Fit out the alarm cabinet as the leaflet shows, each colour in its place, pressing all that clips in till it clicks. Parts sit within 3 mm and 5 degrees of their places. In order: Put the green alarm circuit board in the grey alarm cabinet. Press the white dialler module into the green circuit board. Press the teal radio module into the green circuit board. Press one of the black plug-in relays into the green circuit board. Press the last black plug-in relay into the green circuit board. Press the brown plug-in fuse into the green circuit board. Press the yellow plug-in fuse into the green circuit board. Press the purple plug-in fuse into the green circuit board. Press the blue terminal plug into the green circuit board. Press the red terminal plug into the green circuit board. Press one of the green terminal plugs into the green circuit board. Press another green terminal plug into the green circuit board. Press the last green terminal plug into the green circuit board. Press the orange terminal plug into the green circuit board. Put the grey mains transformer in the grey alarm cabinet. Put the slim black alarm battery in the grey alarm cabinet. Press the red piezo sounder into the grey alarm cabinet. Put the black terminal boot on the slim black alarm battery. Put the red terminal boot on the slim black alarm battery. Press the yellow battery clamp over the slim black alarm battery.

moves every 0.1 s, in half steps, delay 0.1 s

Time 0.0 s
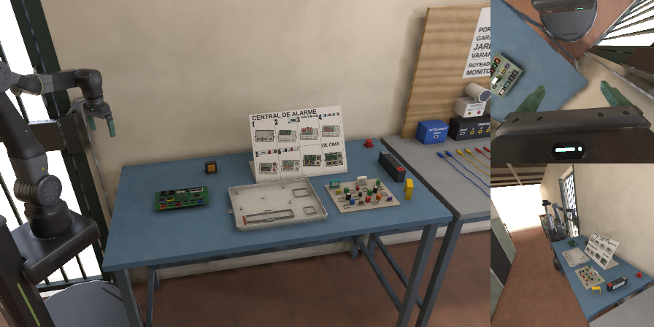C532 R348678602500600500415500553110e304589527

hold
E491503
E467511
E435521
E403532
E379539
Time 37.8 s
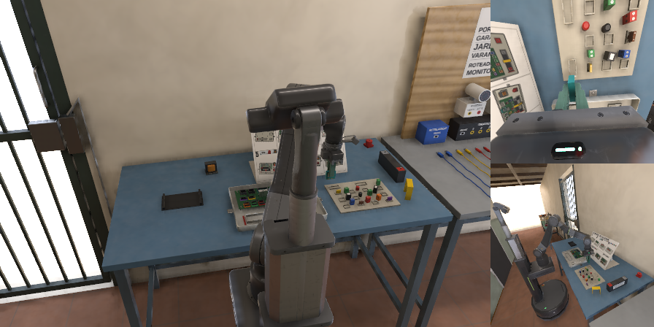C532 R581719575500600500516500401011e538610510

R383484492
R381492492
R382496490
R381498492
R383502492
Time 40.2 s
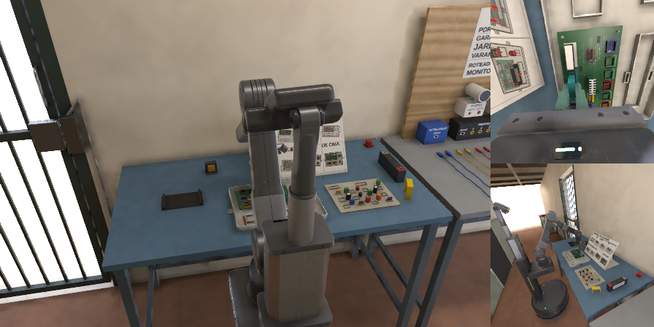C532 R513726571500600500516500401011e507604504

R502516498
R500516498
R498514498
R500514498
R500516498
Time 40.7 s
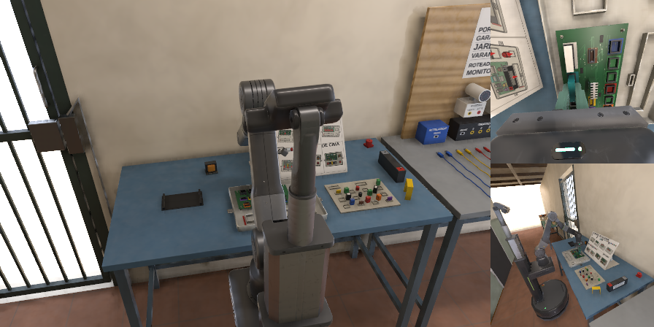C532 R513730571499600500516501401011e507605506

R500518498
hold
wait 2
R500506498
R500502498
R500498498
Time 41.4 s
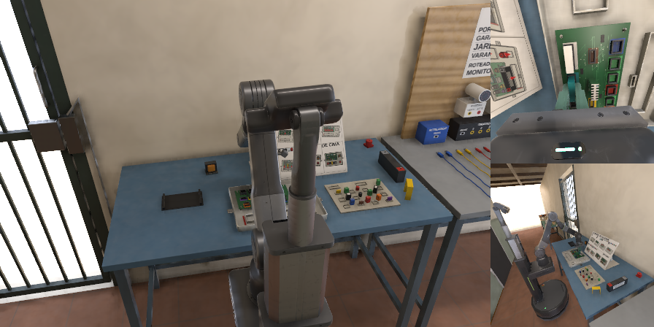C532 R513731571499600500516501401011e507606507

R500496498
hold
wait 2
R502496498500500502514
R502496498500500502513
hold
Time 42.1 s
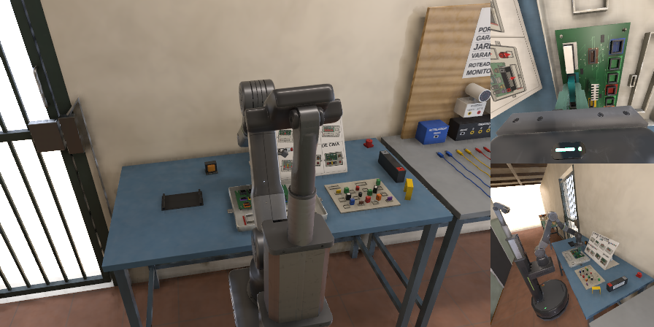C532 R513731571498600500516500401011e507606507

R500496498
hold
hold
R500496498
R500490498
R500478498
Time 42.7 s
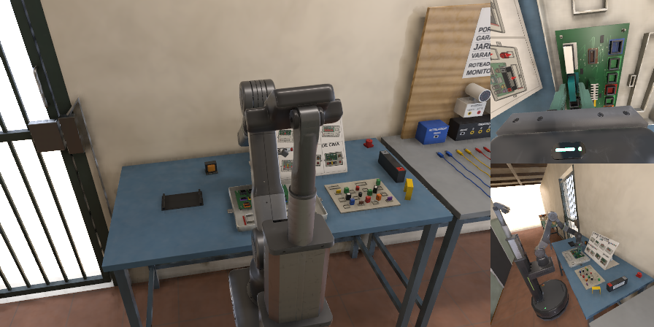C532 R513730571498600500516500401024e507606506

R500464498
R515462495
R541472490500502500500
R570482486500506500500
R596488481500508498500
